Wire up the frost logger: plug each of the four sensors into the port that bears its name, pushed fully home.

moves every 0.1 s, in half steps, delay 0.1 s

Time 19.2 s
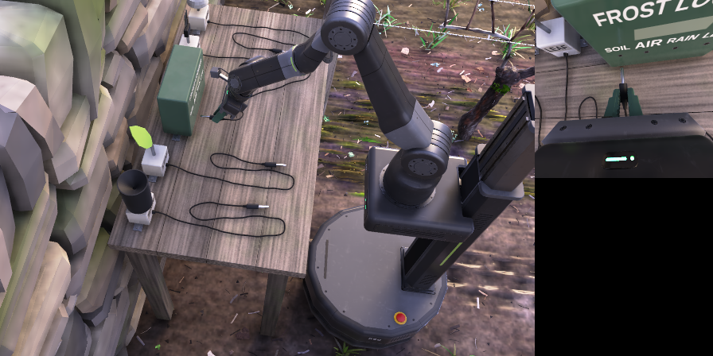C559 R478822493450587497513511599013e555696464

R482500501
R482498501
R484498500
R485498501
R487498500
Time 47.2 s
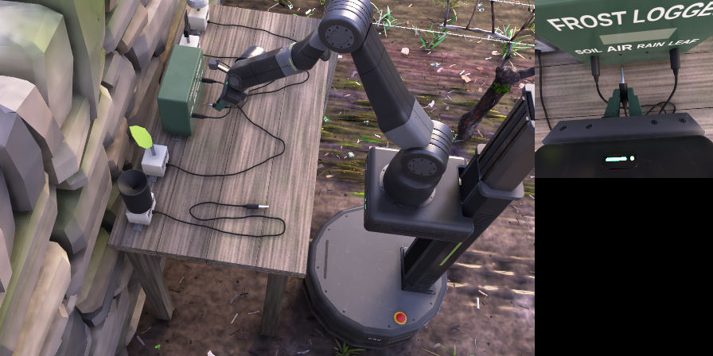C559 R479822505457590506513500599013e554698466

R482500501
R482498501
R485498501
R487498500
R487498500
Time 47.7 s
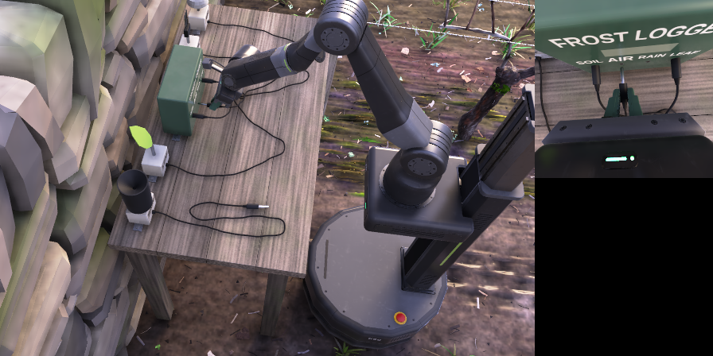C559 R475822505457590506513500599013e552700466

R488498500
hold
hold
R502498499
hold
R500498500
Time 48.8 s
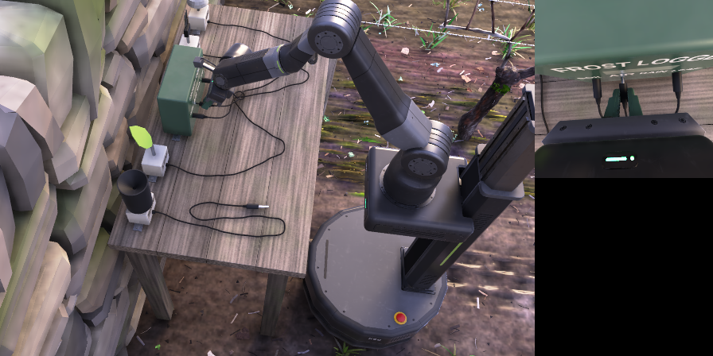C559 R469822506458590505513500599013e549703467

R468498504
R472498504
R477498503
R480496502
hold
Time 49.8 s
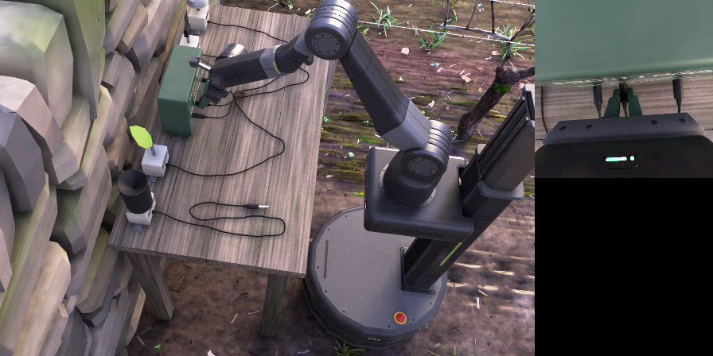C559 R466822506457590506513500599013e547704467

hold
hold
R504496498500500500517
hold
hold
hold
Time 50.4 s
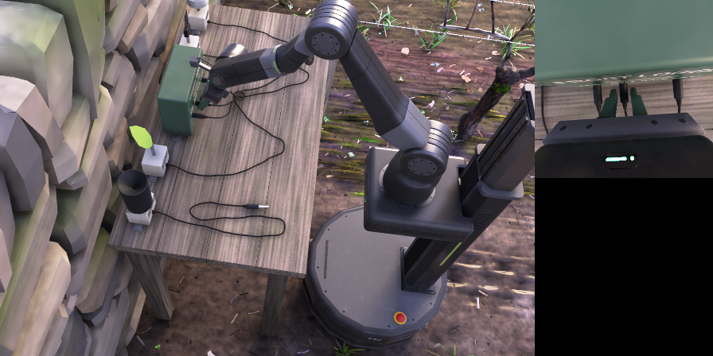C559 R466822506457590506513500599023e548704467

R502500499
hold
hold
hold
R506492499
R510488497
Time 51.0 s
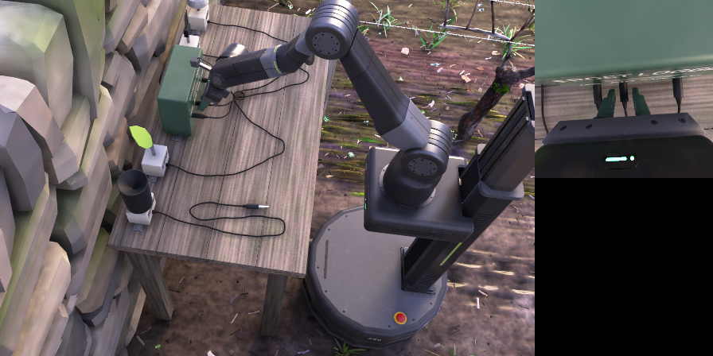C559 R466822506457590506513500599030e548704467

R520478496500496500500
R529472491500490500500
R542464484500476500500
R552466474500462500500
R556468460498444501500
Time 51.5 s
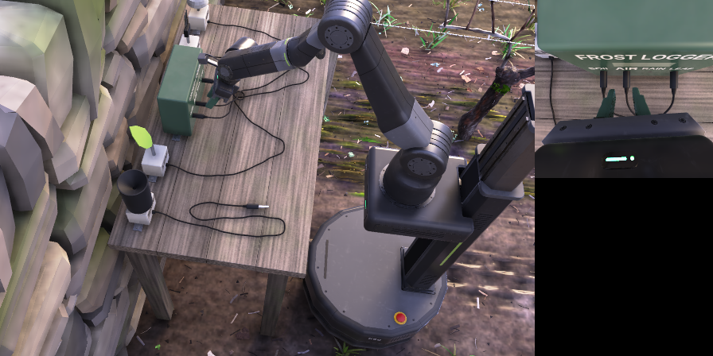C559 R474815504457590500500500600030e554698466

R559474445498428501500
R558480430498418501500
R558488414498414501506
R554496402498412501500
R553502392498410501513
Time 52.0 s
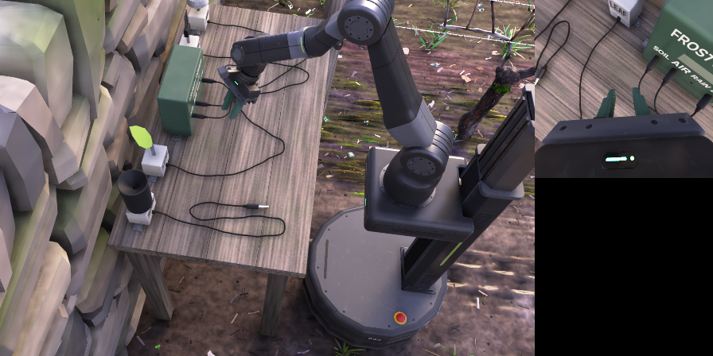C559 R489810486466590472436500577030e563691466

R549506385498410501500
R544510380498410501509
R540516378497410499500
R535520381497410499505
R532522387497412499500
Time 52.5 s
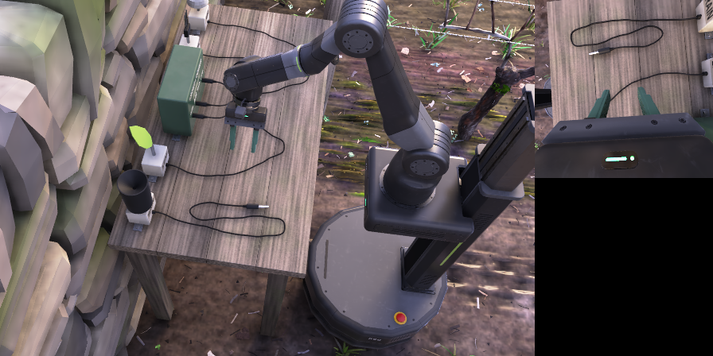C559 R500813455498589454400500505054e560691457

R528524393496412497500
R524526405496412497500
R519528421497412499500
R515526440497412499500
R512526455497414499500
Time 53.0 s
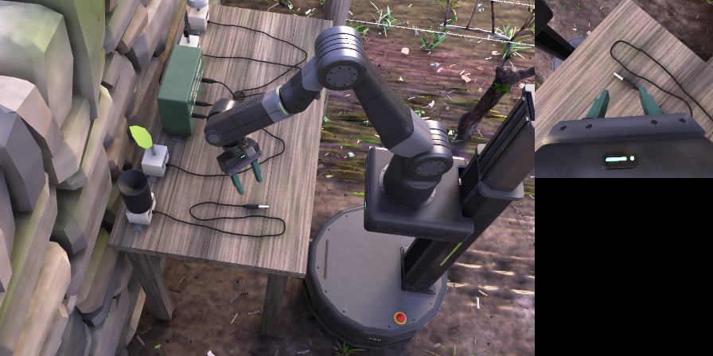C559 R506819432531588463424500436054e549698440

R509524475499420498500
R507520487500426500500
R504516495500438500500
R504514500500452500500
R504510503500470500500
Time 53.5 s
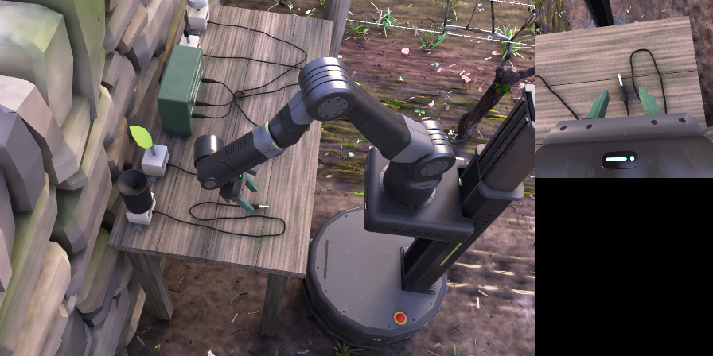C559 R508826425549587495489500401054e543706426

R502504504500484500500
hold
R501500502
hold
hold
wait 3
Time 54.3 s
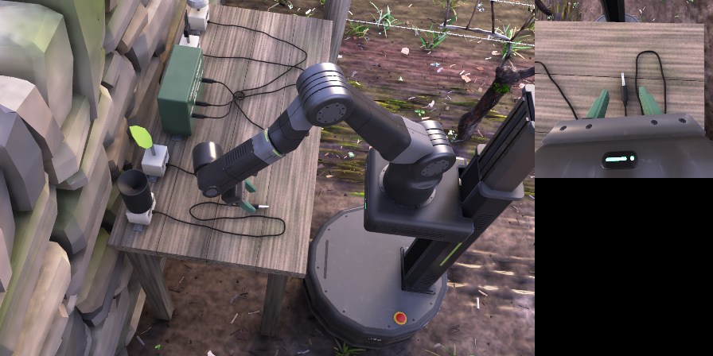C559 R508827425549587500500500400054e542708424

R504500503
hold
hold
R501498502
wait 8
R502508499500498500474
R502518499
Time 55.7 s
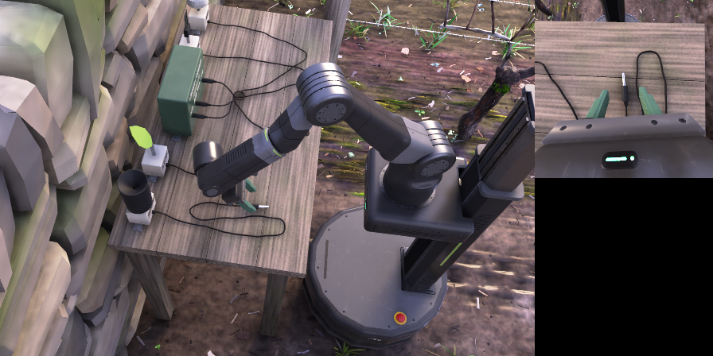C559 R508827426549587500500500400054e542708424

R502528499499498503500
R501534502
R501530502
R503522501
R502510499
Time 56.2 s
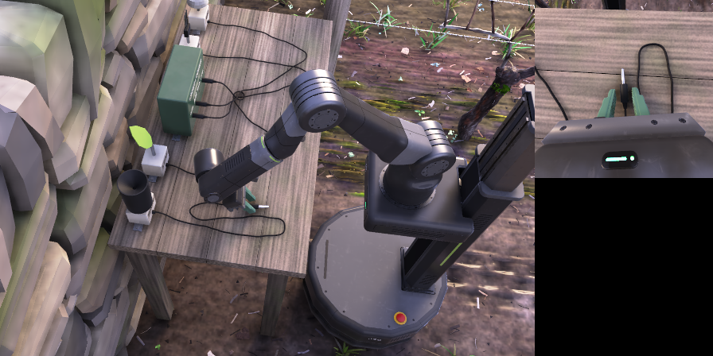C559 R508835425549587500501500400028e539712423

hold
hold
R501498502500500500472
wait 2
R503498501
hold
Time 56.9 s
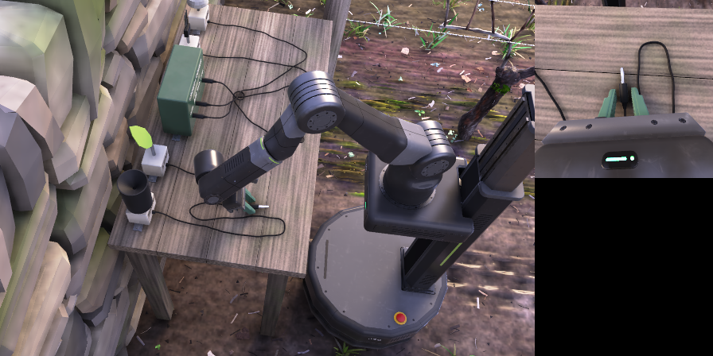C559 R508836425549587500501500400016e538712422

hold
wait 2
R501492502
R501484502500502500500
R501474506500512500500
R500464512500524500500
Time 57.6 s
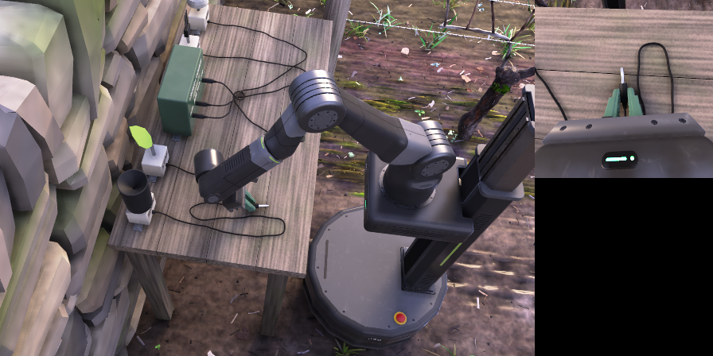C559 R508835425549587500501500400013e539712423

R496454527500542500500
R493448545500558500500
R491448567500572500500
R489452584500580500500
R486458599500584500500
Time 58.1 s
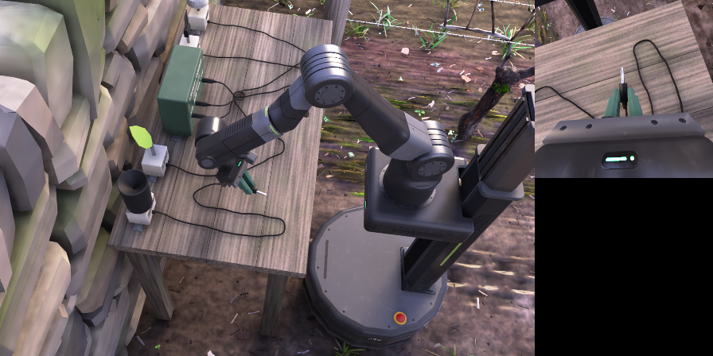C559 R506823435544587480458500409013e544704436

R483464612500586500500
R482468621500586500500
R482472626500586500500
R480478627500586500500
R478484626500586500500
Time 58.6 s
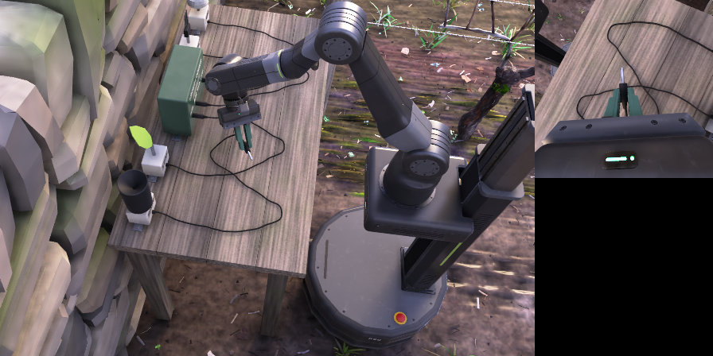C559 R501814465516587454406500467013e552698460

R477488622501588502500
R476494615503588501500
R474500603502586499500
R471508593500586500500
R470514578501586502500
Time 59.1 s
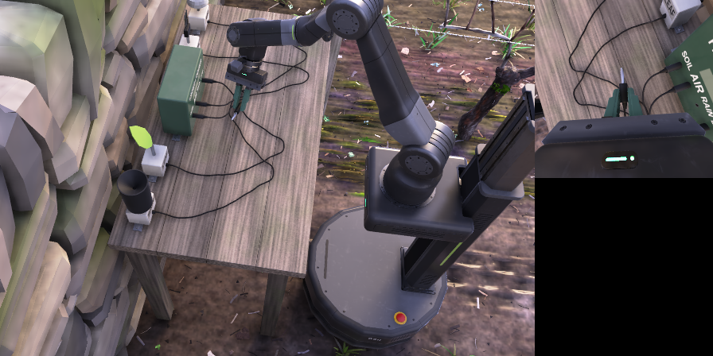C559 R495811495481587455408501539013e560697477

R469518565503586501500
R467522548502586499500
R470524532502584499500
R473524522503576501500
R477520512503564501500
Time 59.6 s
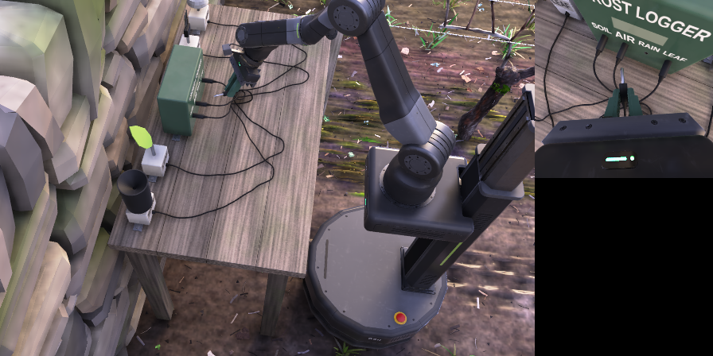C559 R486817514454587485472501596013e560697478

R482518505502548499500
R487514500500532500500
R491510500500518500500
R496504500502508499500
R499500498
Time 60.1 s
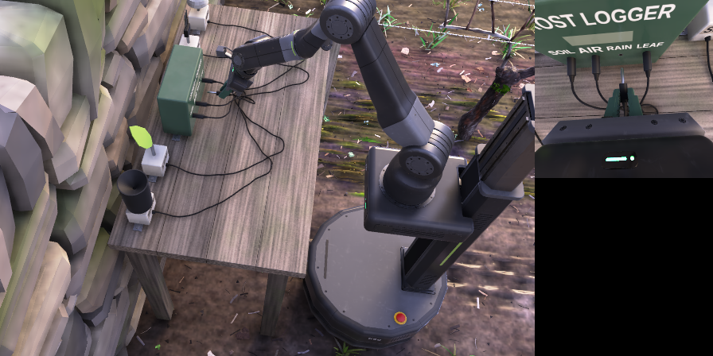C559 R481821517452587505511501599013e556699474

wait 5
R501498497
hold
R501498497
hold
hold
hold
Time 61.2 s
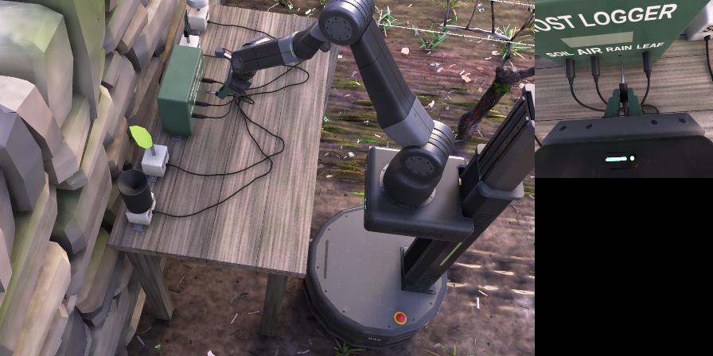C559 R481822517452588506513500599013e555699474

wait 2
R495498498
R486496499
R481496499
R484498500
R485498501
R487498500
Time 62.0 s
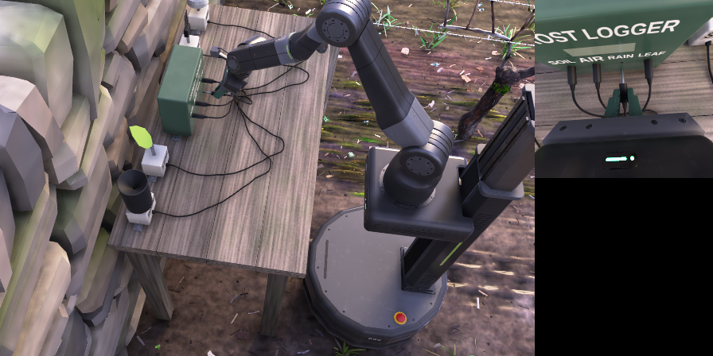C559 R477822517452588506513500599013e554701473

R487498500
R488498500
R493498499
R499498498
hold
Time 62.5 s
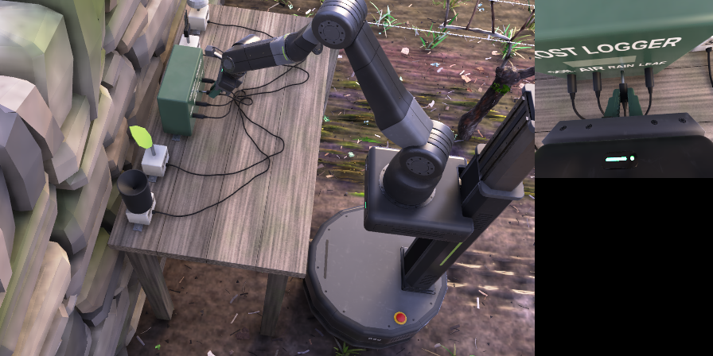C559 R474822517452588506513500599013e552702473

hold
R491498500
R480498502
R476498502
R473498501
R473498501
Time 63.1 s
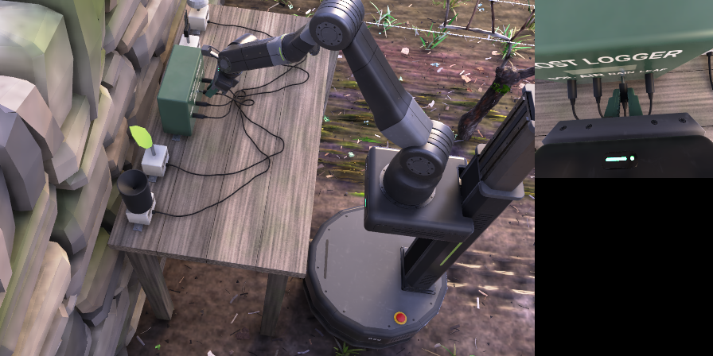C559 R471822518453588506513500599013e550704474

R470496503500500504500
R476496502
R480496502
hold
hold
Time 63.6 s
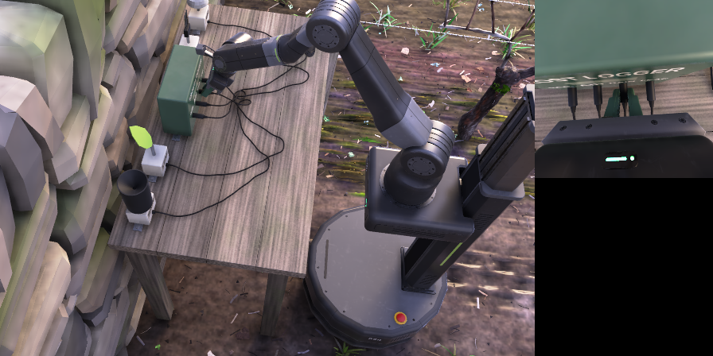C559 R468822518454589505513501599013e548706474

R489496501
R497496499
R502496499
R504496498
R504496498501500502500
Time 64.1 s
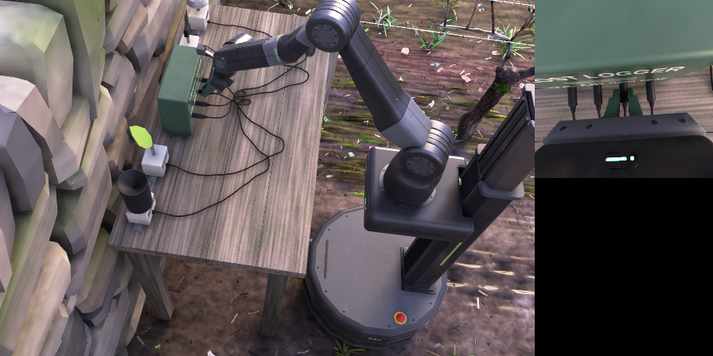C559 R468822518453588506513501599013e549705474

hold
hold
R504496498500500500517
hold
hold
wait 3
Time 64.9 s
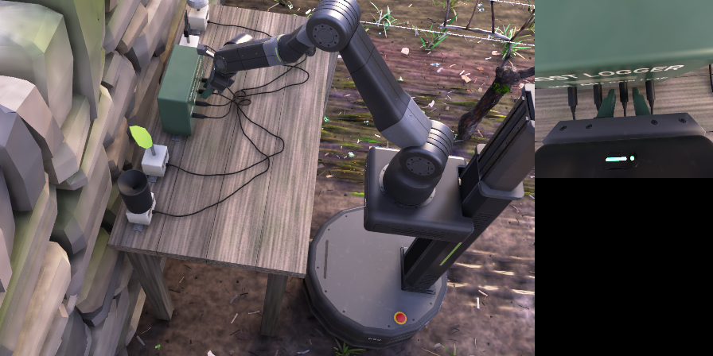C559 R468821518452588506513500599030e549705474

hold
hold
R511484496
R525466496
R546446493
R563434491500500500512
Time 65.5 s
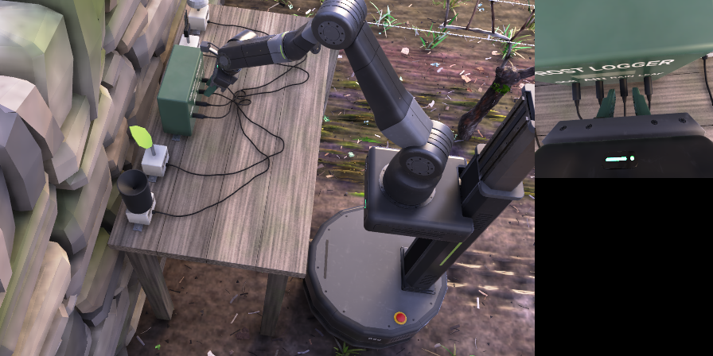C559 R470818518452588506513500599030e552702473

R577428487
R585430488500500500528
R586436487
R580442488
R563456491
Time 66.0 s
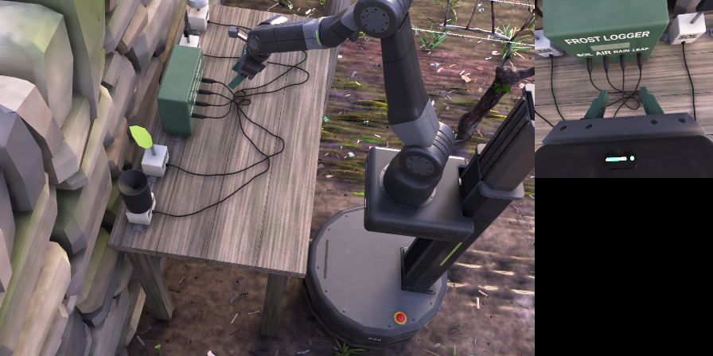C559 R490801515452587506513500599058e572687467

R544472492
R523488497
R508496498500500500503
hold
hold
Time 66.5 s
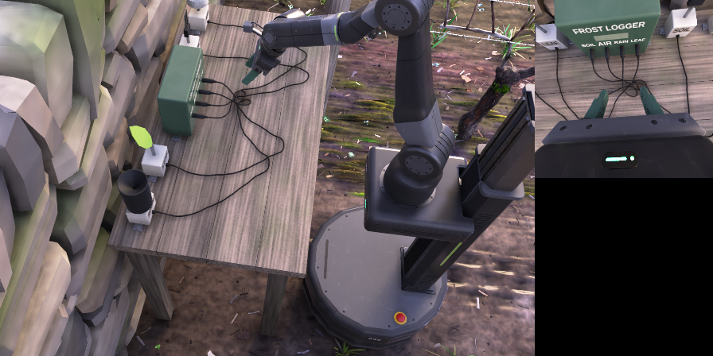C559 R500794514452587506513500599058e581681464

R502498499
hold
hold
hold
hold
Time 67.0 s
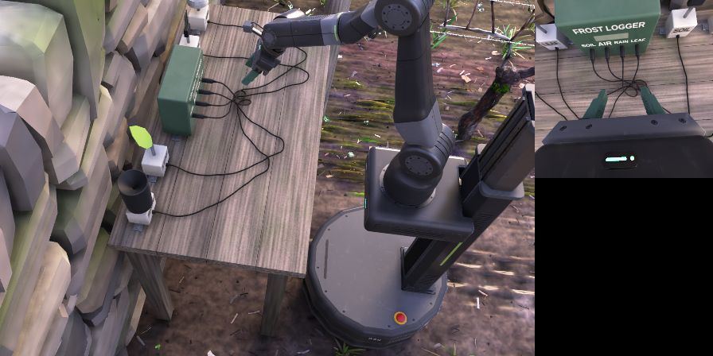C559 R500794514452587506513500599061e581681464

hold
hold
hold
hold
hold
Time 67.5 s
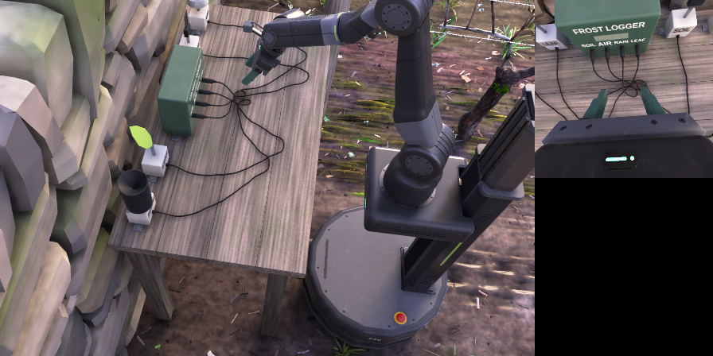C559 R500794514452587506513500599061e581681464

done
